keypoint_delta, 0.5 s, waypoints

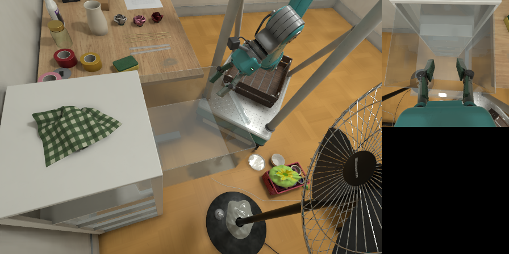R 141 454 425, -59 77 -25, -38 1 92, 50. Camera 1392, 10 86 50, 99 -12 0

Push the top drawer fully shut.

R609540515499506510506505512
